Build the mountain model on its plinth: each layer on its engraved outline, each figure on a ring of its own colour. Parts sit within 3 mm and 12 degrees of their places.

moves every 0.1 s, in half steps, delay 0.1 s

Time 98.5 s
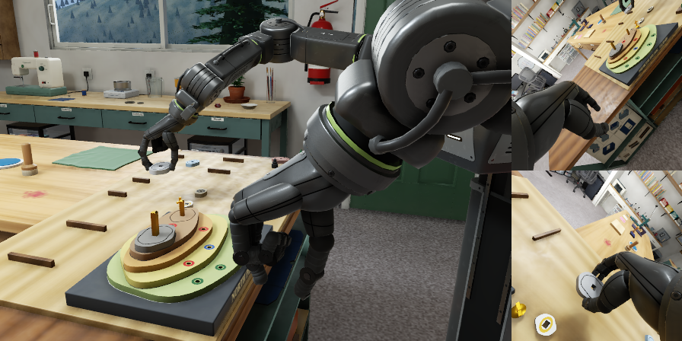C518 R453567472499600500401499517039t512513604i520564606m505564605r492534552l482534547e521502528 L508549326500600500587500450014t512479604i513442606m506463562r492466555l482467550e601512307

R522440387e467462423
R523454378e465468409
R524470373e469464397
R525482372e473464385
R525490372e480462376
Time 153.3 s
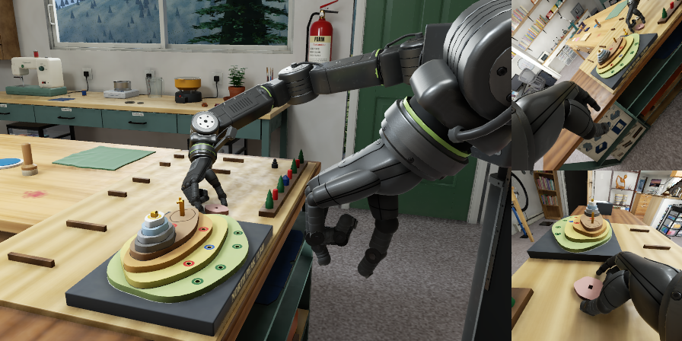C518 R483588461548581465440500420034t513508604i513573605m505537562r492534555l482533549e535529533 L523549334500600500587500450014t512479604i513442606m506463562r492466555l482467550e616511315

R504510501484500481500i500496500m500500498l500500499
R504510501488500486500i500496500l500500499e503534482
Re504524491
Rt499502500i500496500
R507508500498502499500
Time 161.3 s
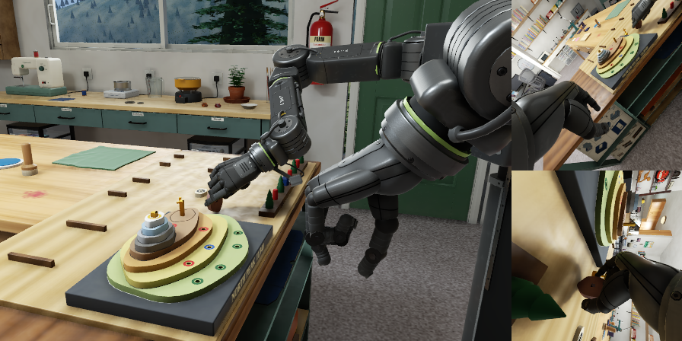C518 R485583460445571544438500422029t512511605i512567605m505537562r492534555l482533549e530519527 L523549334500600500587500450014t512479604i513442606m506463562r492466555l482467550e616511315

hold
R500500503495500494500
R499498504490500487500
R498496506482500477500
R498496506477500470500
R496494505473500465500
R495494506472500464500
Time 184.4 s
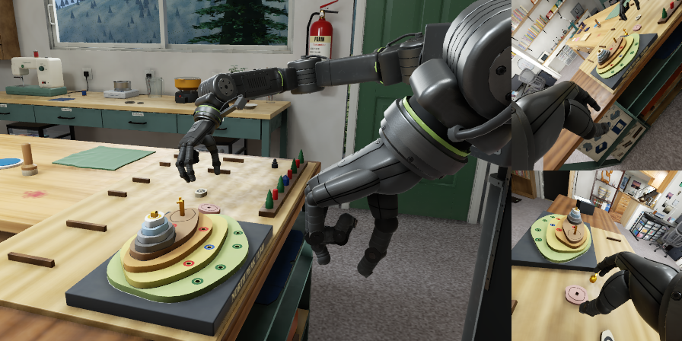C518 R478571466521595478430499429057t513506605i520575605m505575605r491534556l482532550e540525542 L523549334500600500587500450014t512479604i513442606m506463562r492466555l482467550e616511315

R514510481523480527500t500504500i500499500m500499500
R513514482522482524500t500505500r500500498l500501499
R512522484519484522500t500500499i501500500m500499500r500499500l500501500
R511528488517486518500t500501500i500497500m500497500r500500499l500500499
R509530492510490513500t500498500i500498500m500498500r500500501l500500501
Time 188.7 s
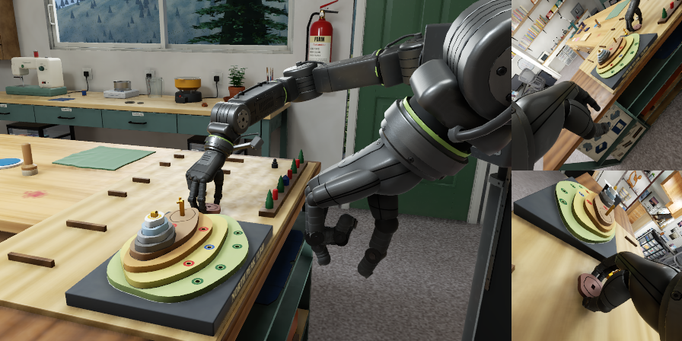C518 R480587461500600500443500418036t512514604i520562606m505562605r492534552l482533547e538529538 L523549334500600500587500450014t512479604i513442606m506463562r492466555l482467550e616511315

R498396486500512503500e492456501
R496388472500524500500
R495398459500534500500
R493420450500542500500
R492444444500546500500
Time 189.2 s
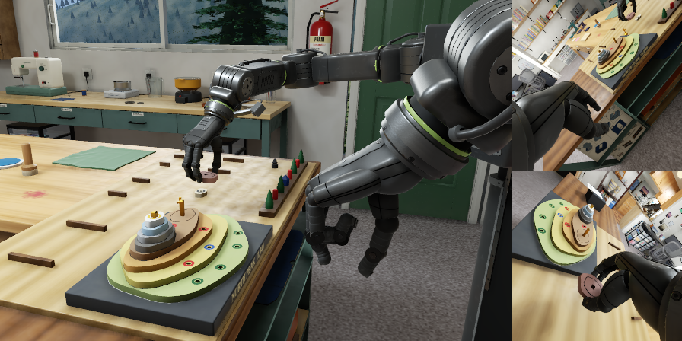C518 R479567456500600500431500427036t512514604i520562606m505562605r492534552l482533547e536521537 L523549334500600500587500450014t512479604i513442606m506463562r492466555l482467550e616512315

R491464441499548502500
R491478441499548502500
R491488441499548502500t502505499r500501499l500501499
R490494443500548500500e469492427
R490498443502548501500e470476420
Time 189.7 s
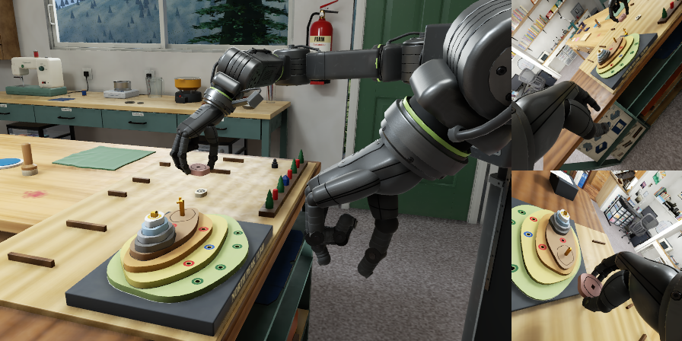C518 R477560443500600500410500456036t513514604i520562606m505562605r492534551l482534546e529518525 L523549334500600500587500450014t512479604i513442606m506463562r492466555l482467550e616512315

R491498441502548501500e472462414
R493498442500548503500e477456410 Le498502499
R492498444500548503500e482454407
R492500447500546503500e487456403
R491502448499544502500t499505500m500498499e493464405
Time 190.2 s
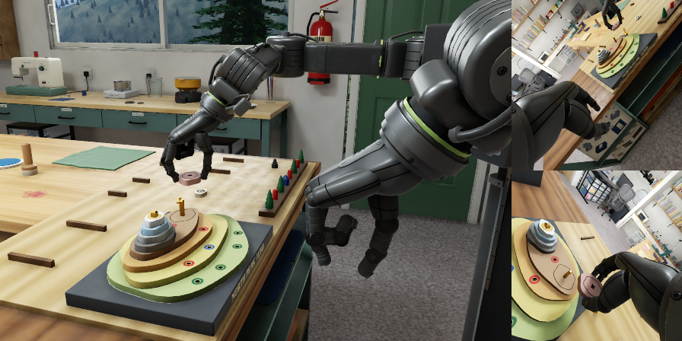C518 R474560430500600501400500490036t514514604i520562606m505562605r492534551l482534546e523511507 L523549334500600500587500450014t512479604i513442606m506463562r492466555l482467550e616512315

R493504455499540502500e498468412
R496504462499534502500e501478421
R496506472502524501500e503486435
R497508480502518501500e504494451
Re503498470
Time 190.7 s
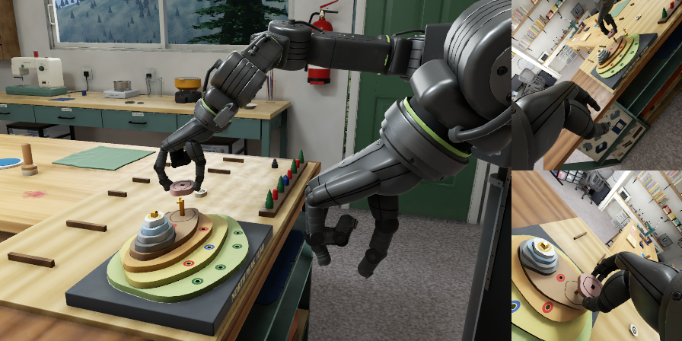C518 R473562421500600501401500516036t512514605i520562605m505562605r492534551l482534546e523505489 L523549334500600500587500450014t512479604i513442606m506463562r492466555l482467550e616512315

hold
R502500501
hold
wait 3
R502504504497500500500e500498500
R501508506496502499500e500498500
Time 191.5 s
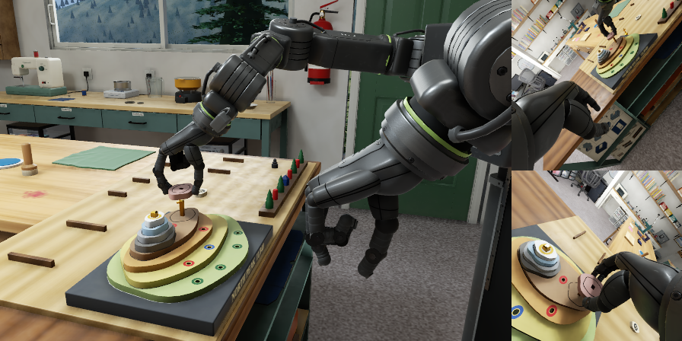C518 R473563420499600501402499519036t512514605i520562605m505562605r492534551l482534546e523504486 L523549334500600500587500450014t512479604i513442606m506463562r492466555l482467550e616512315

R501514506496502499500t502506500i499496500e501494498
R502518504e502494494
R500522503
R502524501
R502528501
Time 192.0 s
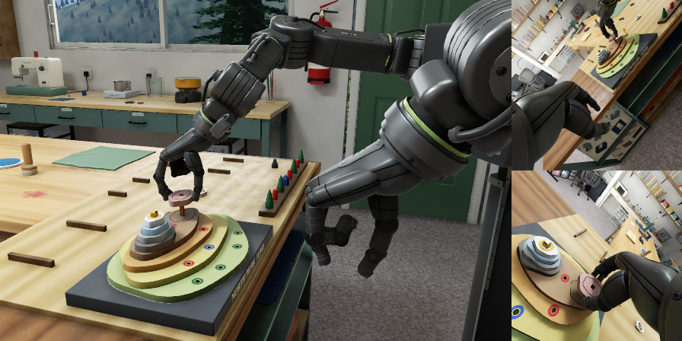C518 R472566421500600499402500520036t514514605i520562606m505562605r492534551l482534546e523503486 L523549334500600500587500450014t512479604i513442606m506463562r492466555l482467550e616512315

R503528502t500505499
R503526502
R503522502
R500514503
hold
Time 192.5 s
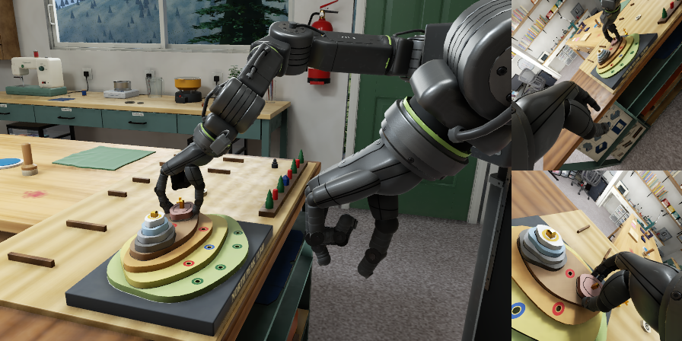C518 R473572421500600499402500520036t513513605i520562606m505562605r492534551l482534546e523506485 L523549334500600500587500450014t512479604i513442606m506463562r492466555l482467550e616512315

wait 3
R503500502t500503500i500499500m500499500
R503498502t500501500i500501500m500501500
Rt500499500
Rt500498500i500502500m500502500
Rt500497500i500502500m500502500
R500494503t500497500i500503500m500503500
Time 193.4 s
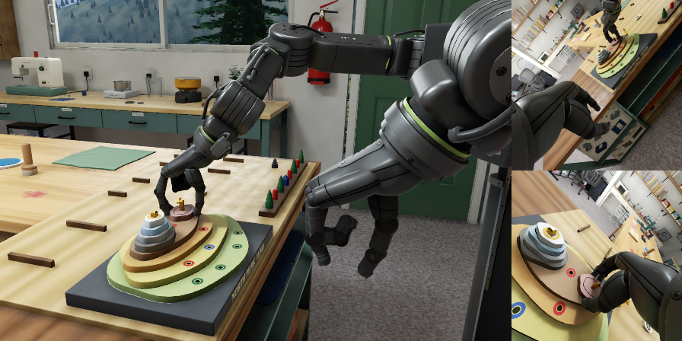C518 R473573421500600499402500520039t513512605i520563606m505563605r492534551l482534546e523507485 L523549334500600500587500450014t512479604i513442606m506463562r492466555l482467550e616512315

R501482508i500504500m500503500
R501470518t500503500i500502500m500499500r500500501l500500501
R503466550500502500500t500504500m500499500r500500502e501460536
R502468581500504500500i500499500r500500503e503450562
R503476607500506500500r500500502l500500501e507454585
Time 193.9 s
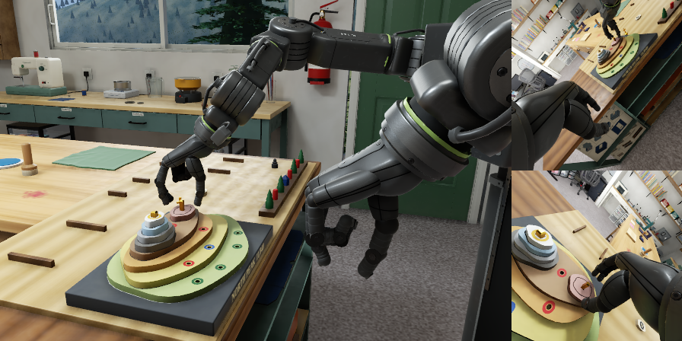C518 R473568425500600499402500521041t513512605i520566606m505565605r492534552l482534547e523504488 L523549334500600500586500450014t512479604i513442606m506463562r492466555l482467550e616512315

R502484621498506499500r500500502l500500501
R502490628500506497500i500499499l500500501
R503494630501506498500r500499502l501499503
R505498631501506498500t499501500e525494603
R503502630e532494601
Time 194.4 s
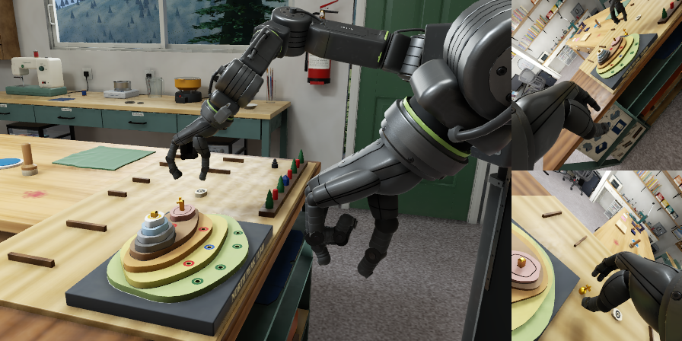C518 R473565451500600499403500525039t513513605i520565605m505565605r492534555l482533549e525497509 L523549334500600500586500450014t512479604i513442606m506463562r492466555l482467550e616512315

R503508630500506500500
R503518627
R505528618501506498500
R504538605
R504548582503504500500
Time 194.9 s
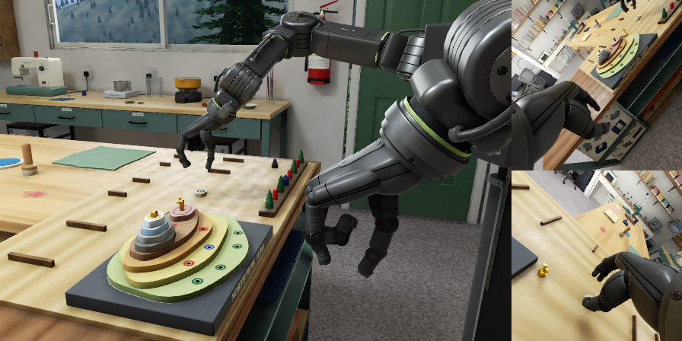C518 R473569477500600499404500528038t512514605i520565605m505565605r492533556l482533550e533498531 L523549334500600500587500450014t512479604i513442606m506463562r492466555l482467550e616512315

R501552558
R501548536
R501538518
R501524508
R503510502
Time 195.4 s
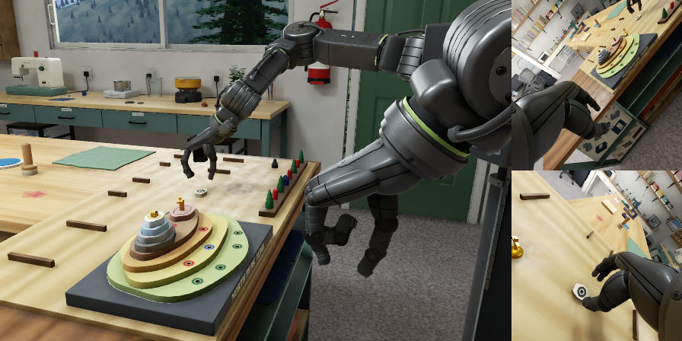C518 R473579487500600500404500530038t512514605i520565605m505565605r492533556l482533550e537504538 L523549334500600500587500450014t512479604i513442606m506463562r492466555l482467550e616512315

hold
hold
hold
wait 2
R502514501
R503530500
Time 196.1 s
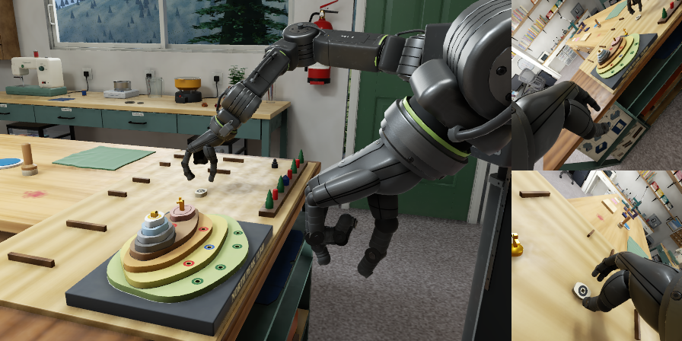C518 R473580487500600500404500530038t512514605i520565605m505565605r492533556l482533550e536505538 L523549334500600500587500450014t512479604i513442606m506463562r492466555l482467550e616512315

R503538500
R502536501
R502530501
R502522501
R502514501
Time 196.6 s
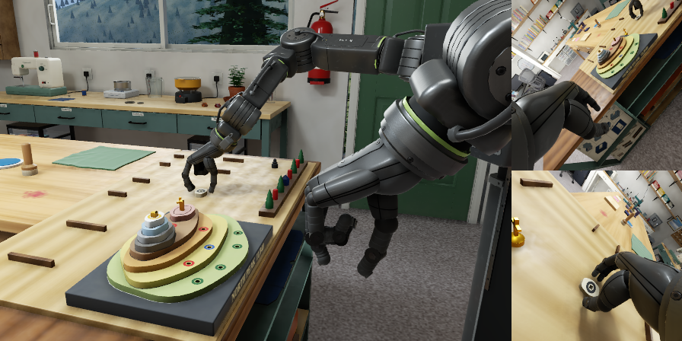C518 R473587487500600500405500530038t512514605i520565605m505565605r492533556l482533550e535508536 L523549334500600500587500450014t512479604i513442606m506463562r492466555l482467550e616512315

hold
hold
Rt500503499i500498500m500498500
Rt500505500i500496500m500495500
hold
Ri500496500m500495500
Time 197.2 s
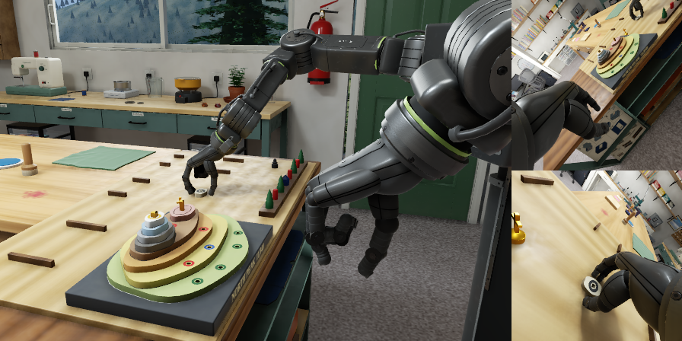C518 R473588487500600500404500530035t512515604i520563605m505563605r492533556l482533550e535509536 L523549334500600500587500450014t512479604i513442606m506463562r492466555l482467550e616512315

Rt500505500i500496500m500495500
Rt500506499i500496500m500495500
Rt500507499i500496500m500495500
Ri500496500m500495500
Rt501500500i500496500m500498500
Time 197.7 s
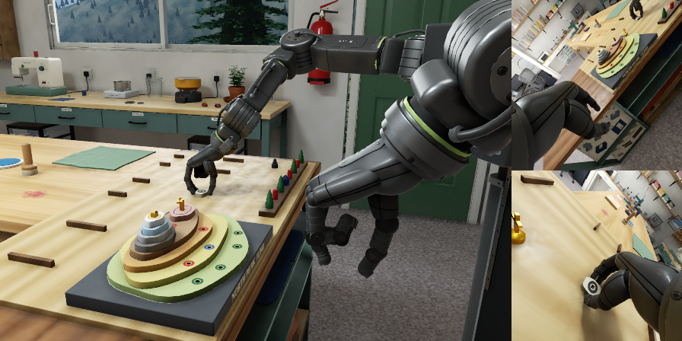C518 R473588487500600500404500530025t512519605i520557605m505555605r492533556l482533550e535509536 L523549334500600500587500450014t512479604i513442606m506463562r492466555l482467550e616512315

Ri500498500m500501500
Rt501505499i499500500m500498499r500501499l500500499
Rr500500498l500500498
Rt500506499m500497499r500500497
Ri500498499l500500498
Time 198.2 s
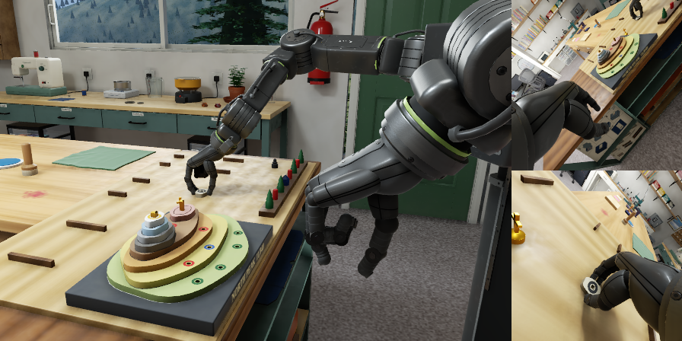C518 R473588487500600500404500530023t513519604i519556605m505554605r492534555l482533549e535509536 L523549334500600500587500450014t512479604i513442606m506463562r492466555l482467550e616512315

Rr500500498l500500498
Rr500501498
Ri500499500
hold
hold
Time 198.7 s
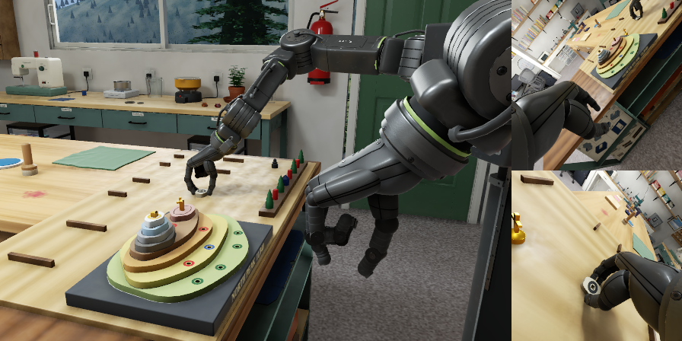C518 R473588487500600500404500530023t512519604i520556605m505554605r492534551l482533547e535509536 L523549334500600500587500450014t512479604i513442606m506463562r492466555l482467550e616512315

R502482501
R501460498e503478502
R501428488e506464505
R502404474e504454498
R501394451e494452481
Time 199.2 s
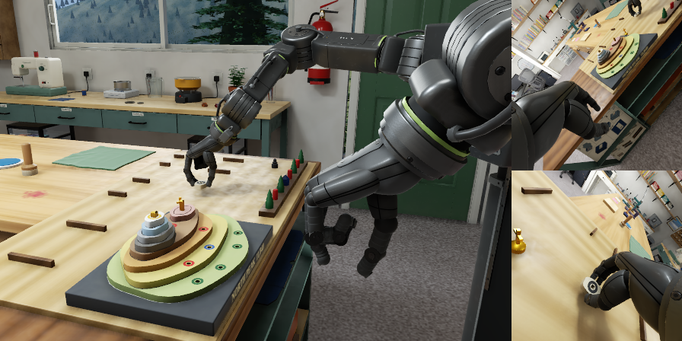C518 R473581486500600500404500530023t512520604i520556605m505554605r492534551l482533547e536506537 L523549334500600500587500450014t512479604i513442606m506463562r492466555l482467550e616512315

R500398426500498500500e484450461
R501418401
R502438384500496500500
R501460371500496500500e459476397
R502476367500494500500e464468384
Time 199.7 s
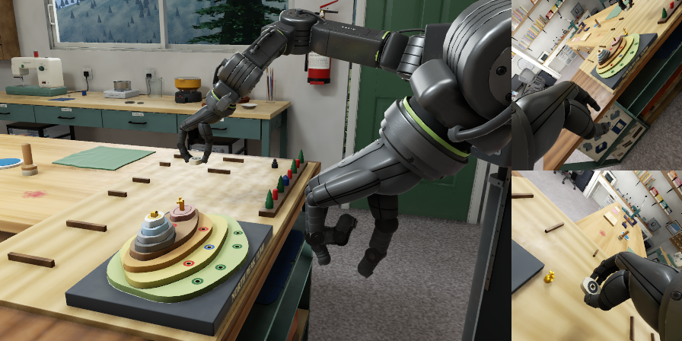C518 R473562467499600500404500528023t512520604i520556605m505554605r492534551l482533547e532497528 L523549334500600500587500450014t512479604i513442606m506463562r492466555l482467550e616512315

R501488364e469476377
R500494366499494502500e475490377
R501500368e481504378
R502502377497496500500e491500378
R501506391497496500500e497504390
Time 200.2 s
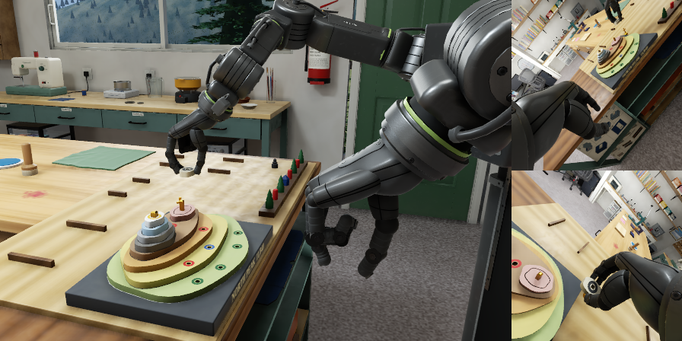C518 R473560438500600500403500525023t512520604i520556605m505554605r492534551l482533547e525493502 L523549334500600500587500450014t512479604i513442606m506463562r492466555l482467550e616512315

R501506408499496502500e502508410
R502508434e501516431
R501510456499498502500e501516451
R501508476
hold
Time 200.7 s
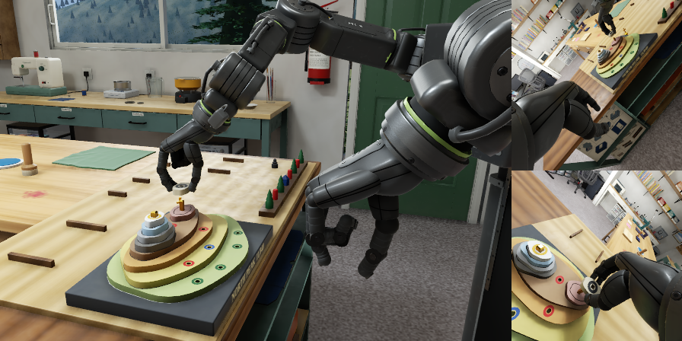C518 R473562421500600500403500523023t512520604i520556605m505554605r492534551l482533547e525494484 L523549334500600500587500450014t512479604i513442606m506463562r492466555l482467550e616512315

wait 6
R502498504
hold
R502498504t499504500i500498500
hold
hold
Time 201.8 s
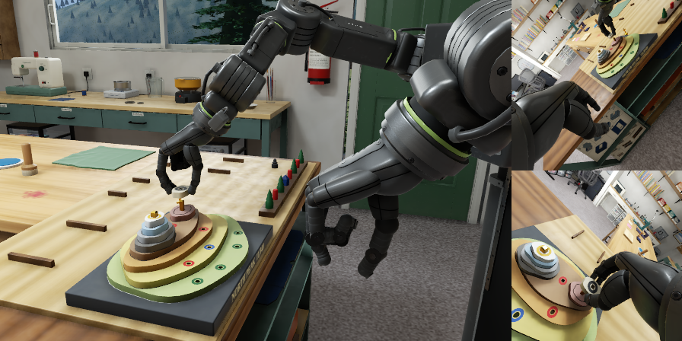C518 R473563420500600499403500523023t512520604i520556605m505554605r492534551l482533547e525495482 L523549334500600500587500450014t512479604i513442606m506463562r492466555l482467550e616512315

hold
hold
R501506506
R502514507500498503500
R502520507
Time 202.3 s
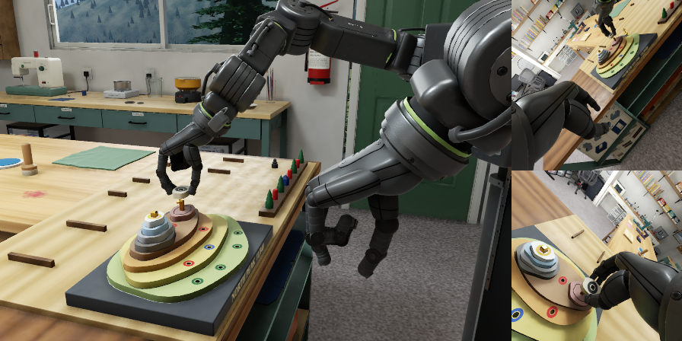C518 R472563421499600499403500523023t512519605i520556605m505554605r492534551l482533547e525495482 L523549334500600500587500450014t512479604i513442606m506463562r492466555l482467550e616512315

R502520504
R502522504
R502522501
R502522501
R502518501
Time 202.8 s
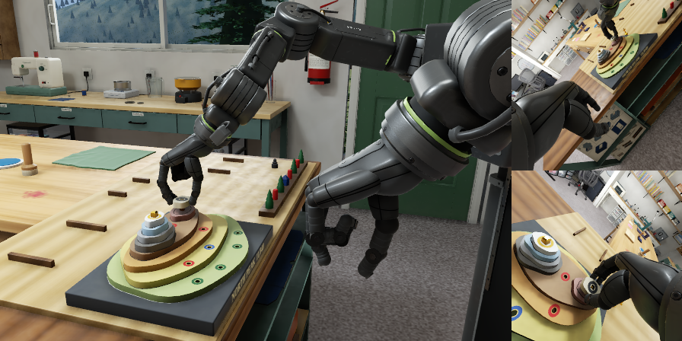C518 R472568421498600500402499522023t512519605i520556605m505554605r492534551l482533547e525498482 L523549334500600500587500450014t512479604i513442606m506463562r492466555l482467550e616512315

R502512504t501505499m500498500
hold
hold
hold
hold
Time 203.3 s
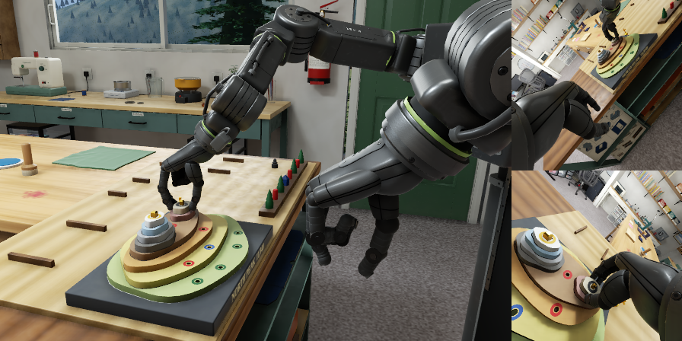C518 R473570421498600500402498522023t512520605i520556606m505554606r492534551l482533547e524499482 L523549334500600500587500450014t512479604i513442606m506463562r492466555l482467550e616512315

Lt500504501i500496501m499500504
Lt500513502i500485502m499498518
Lt500523501i503477500m498481536
Lt501527498i505477498m498454538
Lt501520497i505483497m501454525
Li505490497m502464508
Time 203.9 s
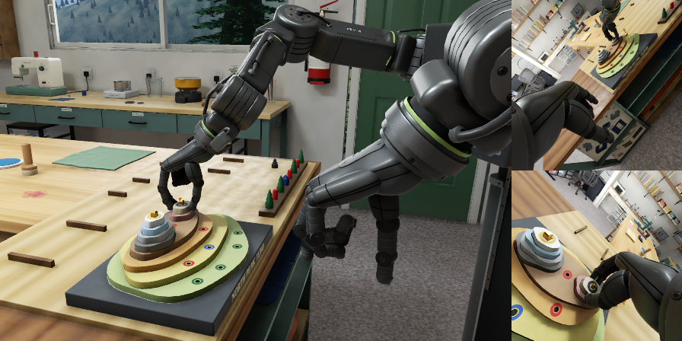C518 R473570421498600500402498522023t512520605i520556606m505554606r492534551l482533547e524499482 L523549334500600500587500450053t512499606i515421607m503448597r492466555l482467550e616512315

Li503496499m502483500
hold
hold
hold
Rt500503499 L501498526t500494501i500503501m500503500
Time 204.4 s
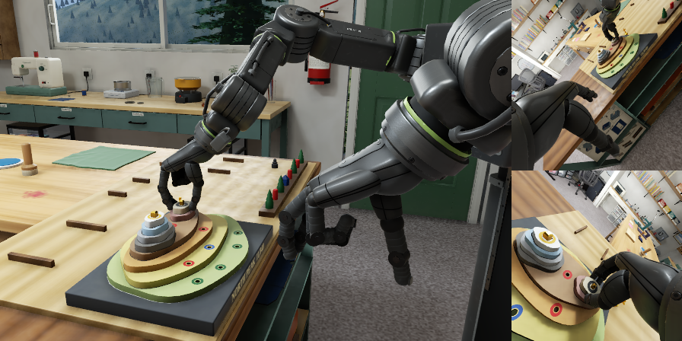C518 R473570421498600500402498522023t512520605i520556606m505554606r492534551l482533547e524499482 L523549334500600500587500450081t513510603i520411604m505411605r492466555l482467550e616512315

R502498501t500501500i500499500m500499500 L499498552500498500500t500488501i500509501m500509500
Rt500499500i500501500m500501500 L498498586500496500500t500485501i500512501m500512500
Rt500499500i500502500m500502500 L496498609500494500500t499488500i500511500m500512500
Rt500498500i500503500m500503500 L497498625500494500500t499489500i500510500m500512500
R502494504t500497500i500503500m500503500 L497498632500494500500t500487500i500510500m500512500e451492509
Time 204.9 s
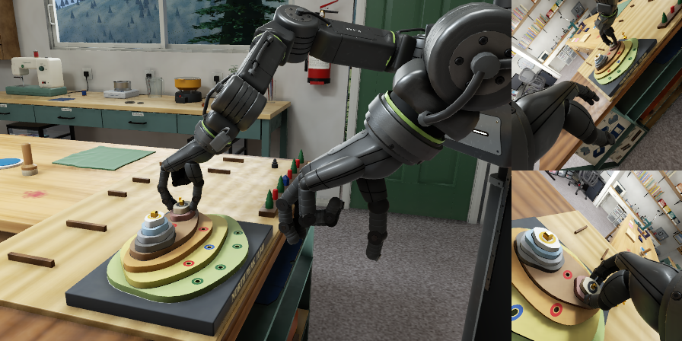C518 R473570421498600500402499522025t512518605i520557606m505555606r492534551l482533547e524499482 L523549346500600500588500452061t513496605i520423606m505422605r492466555l482467550e614512315

R501484508i500504500m500506500r500500501l500500501 L497498635500494500500t500485500i500511500m500512500e439488512
R501472518500496500500t500499500m500504500r500500502 L499498636502494501500i500510500m500512500
R503464547500486500500t501501500 L499498636502494501500t500496500i500511500m500510500
R504462575500478500500r500500502l500500501e503464587 L499498636502494501500t500497500i500506500m500505500
R506466602500470500500l500500501e508464616 L497498638500494500500t500500499i500502500m500501500
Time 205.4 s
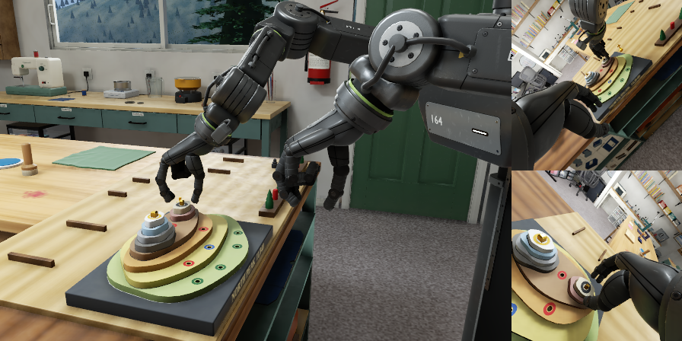C518 R472567424498600500402498519033t512516605i520561606m505561606r492534553l482533548e524496486 L521549374500600500590500456028t513480605i520438606m505440605r492466555l482467550e601510318

R507470615500466500500t500501500r500500502l500500501e516470629 L496498636500494500500t500498500i500501500m500501500
R508476623500464497500l500500501e525480638 L497498635500494500500i500502500m500502500
R507478625501462498500e535488638 L497498635502494501500m500501500
R507480628501462498500i500499500 L497498635502494501500t500499500i500502500m500501500r500500499l500500499
R507480625501462498500l501500501e551520635 L497498635502494501500r499500500l500500501e397482588
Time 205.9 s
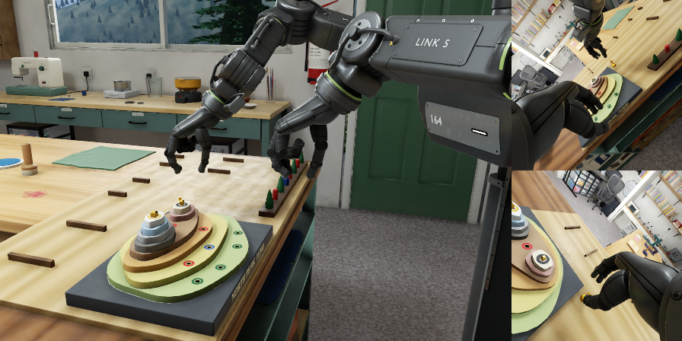C518 R473561447498600500400498495031t513517605i520562606m505561606r492534555l482533549e528490514 L520549403500600499592499460023t513478605i520443606m505443605r492466555l482467550e579508328

R507480625501462498500 L497498635502494501500e407464598
R507478625501462498500 L498498633502494501500r500500501l500500501e417446608
R507478625500462500500 L498502630500494500500e426446617
R508480623500462500500e570542597 L498504630500494500500e436448627
R507480622500462500500e570548584 L498512630500494500500e444458633
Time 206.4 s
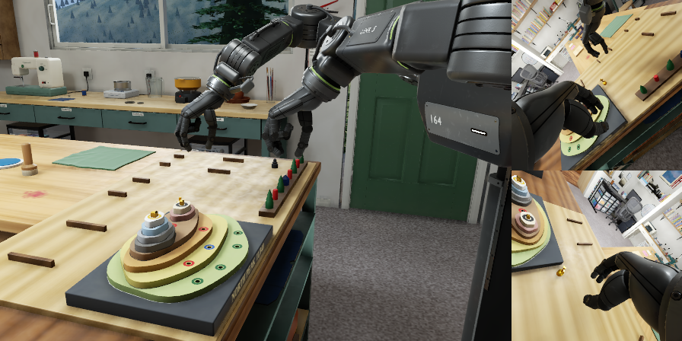C518 R474556474499600500406499467031t513518605i520561606m505561606r492534555l482533550e541494541 L519549432500600500593500464022t513478604i520444606m505443605r492466556l482467550e559500350

R505480624501462498500 L496520629502494501500e453478630
R507478622501462498500 L497534625
R508478620503462500500 L497546618502496501500
R508478613502464501500 L499564602502496501500e470572600
R506480606502466501500 L500576584502496501500e478594583
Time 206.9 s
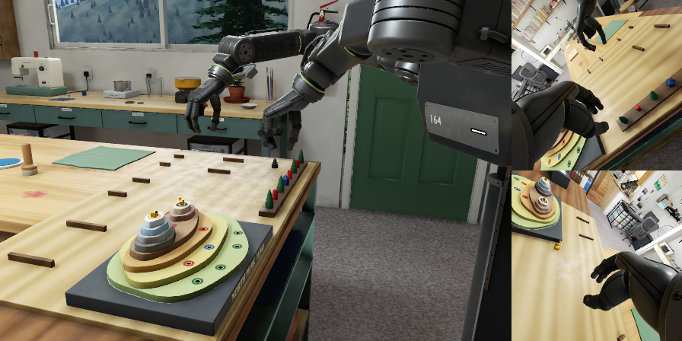C518 R475552501500600499419499442031t513518605i520561606m505561606r492534555l482533550e556503557 L518554460501600500595499468022t513478604i520444606m505443605r492466556l482467550e548496378

R506484592500470500500 L500580557e485608556
R506486576500476500500 L499576534502498501500e495592534
R505488556502482501500 L501562516e500574517
R505490541503486500500 L502548504e502556511
R503494522 L503528500e502536504
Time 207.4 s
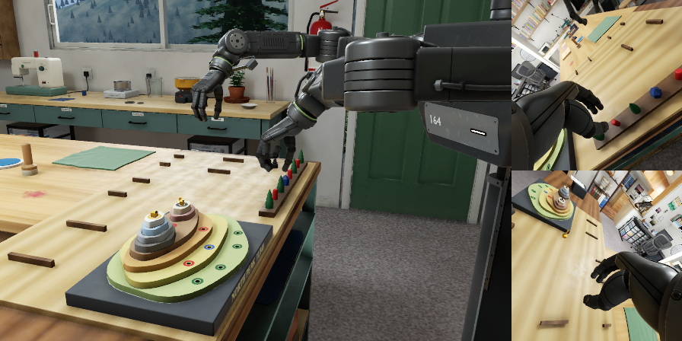C518 R476549521499600499432499426031t513518605i520561606m505561606r492534555l482533550e562506561 L517570473501600500595499470022t513478604i520444606m505443605r492466556l482467550e546515390

R503496510
hold
hold
hold
hold
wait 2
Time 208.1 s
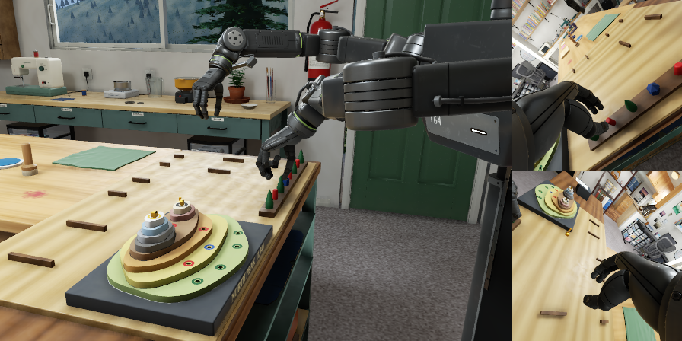C518 R476548524500600500435500424031t513518605i520561606m505561606r492534555l482533550e562506561 L517574473501600500595500470022t513478604i520444606m505443605r492466556l482467550e546519390

hold
R504498495 L502498497
hold
R504498495
hold
L501500498
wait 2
L500514497e503524500
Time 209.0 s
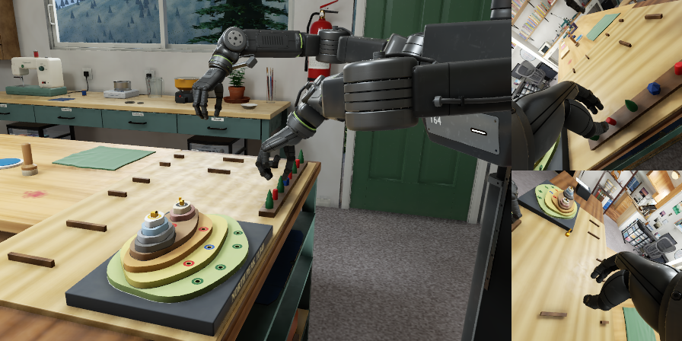C518 R476548523500600500435500424031t513518605i520561606m505561606r492534555l482533550e562506561 L517574473501600500595500470022t513478604i520444606m505443605r492466556l482467550e546519390

L497528498500498503500e506544499
L498538496e506546502
L500536497e506538502
L501530498e506532502
L501524498e506530502
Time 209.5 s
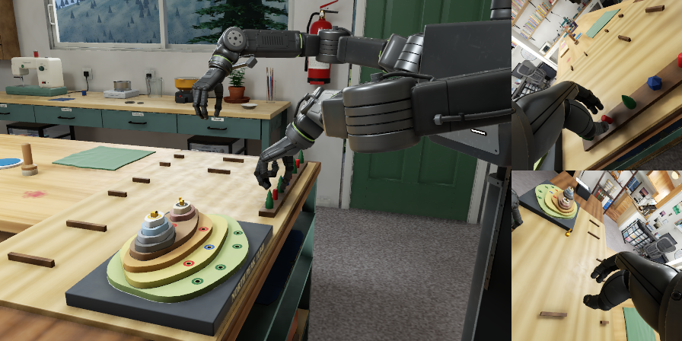C518 R476548523500600500435500424031t513518605i520561606m505561606r492534555l482533550e562506561 L516580473500600500596500471022t513478604i520444606m505443605r492466556l482467550e547526390

L501516498
hold
hold
Lt500497500i500504500m500503500
Lt500495500i500506500m500505500
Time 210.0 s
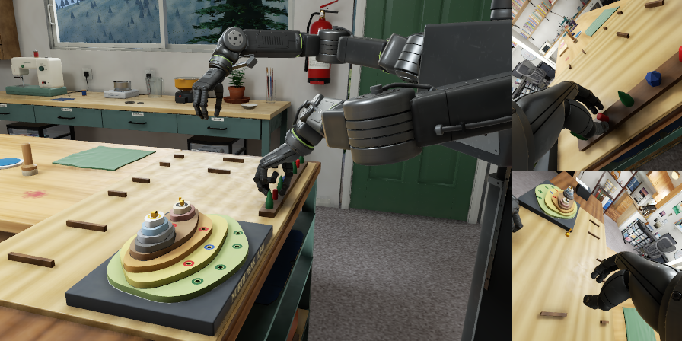C518 R476548523500600500435500424031t513518605i520561606m505561606r492534555l482533550e562506561 L516583473499600500596501471022t513478604i520444606m505443605r492466556l482467550e547530390

Li500507500
Lt500495500i500507499m500505500
Lt500496500i500507499m500505500
Lt500496500i500506500m500505500
Li500505500m500505500
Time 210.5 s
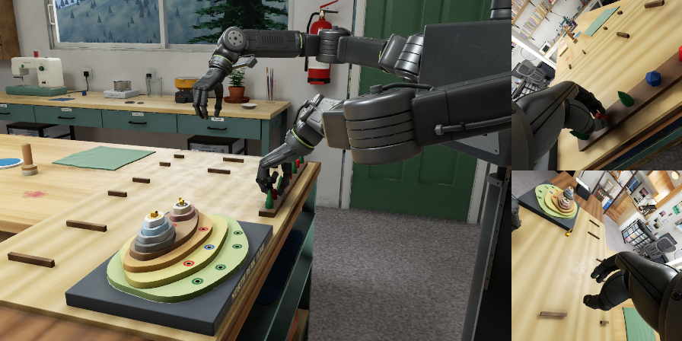C518 R476548523500600500435500424031t513518605i520561606m505561606r492534555l482533550e562506561 L516583473499600500596501471007t513471605i520454605m505450605r492466556l482467550e547530390

Lt500497499i500500499m500501499
Lt500494498i499500499m500501499r500500498l500500498
Lt500492498i499501499m500503498
Li500503500r500500497
Lt500494499i500504499m500505499l501500498
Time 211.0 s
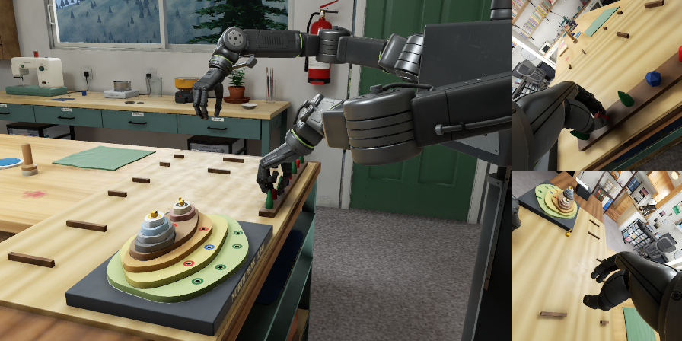C518 R476548523500600500435500424031t513518605i520561606m505561606r492534555l482533550e562506561 L516583473499600500596501471005t513470605i520454605m505451606r492466554l482467549e547530390

hold
Lr500499498
hold
L504492498
L504480498i499501500l500499499
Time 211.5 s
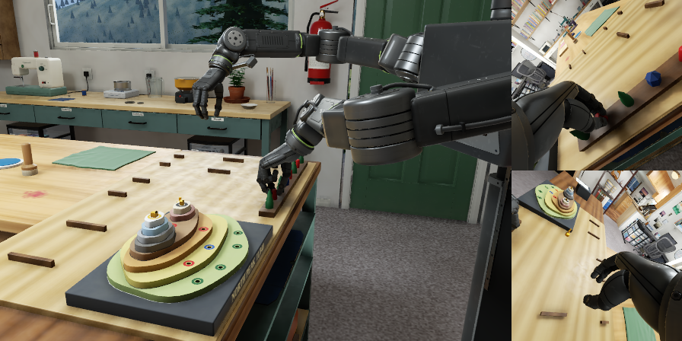C518 R476548523500600500435500424031t513518605i520561606m505561606r492534555l482533550e562506561 L516583473499600500596501471004t513470605i520457605m505451606r492466551l483467547e547530390

L502464497
L501446496
L492428487e493456490
L481408471e491424471
L465404449e494402458
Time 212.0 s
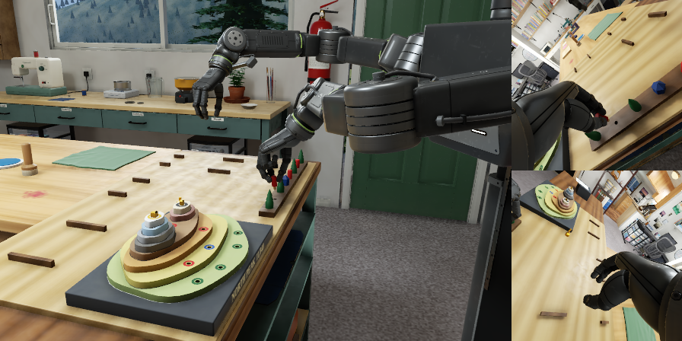C518 R476548523500600500435500424031t513518605i520561606m505561606r492534555l482533550e562506561 L515573471499600500596501471004t513470605i520456606m505451606r492465551l482466546e547525389

L451410429e502390444
L440428413e509404437
L433446403e515438429
L428464396e518468429
L424476394e517498433
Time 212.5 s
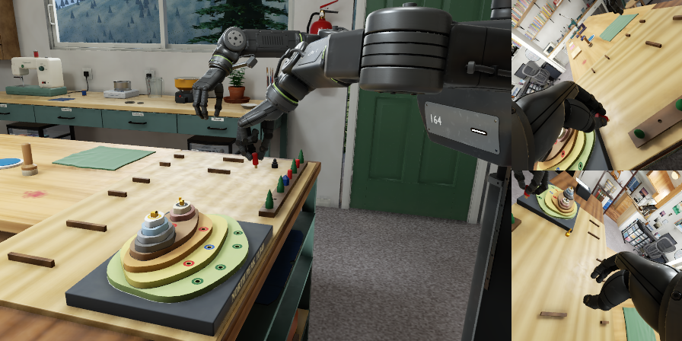C518 R476548523500600500435500424031t513518605i520561606m505561606r492534555l482533550e562506561 L503557455499600500596501471004t513470605i520456606m505451606r492465551l482466546e547506377

L423486393e519516434
L424494391e517520443
L424502391e517520450
L424506391e513518462
L426512392e513514470
